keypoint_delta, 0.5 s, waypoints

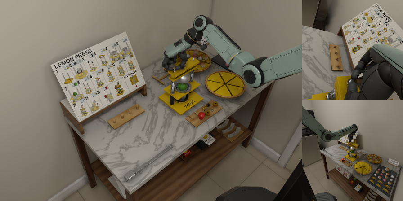R 103 868 1072, -1 100 -5, -100 -1 -7, 1, tips 22 42 129, 24 70 131, 8 54 76, -14 52 67. Base. Camera 1116, -1 71 70, 100 1 0

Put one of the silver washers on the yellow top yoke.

R500507500495501499504501500t500506497i501495498m500499501r500500500 B500500500
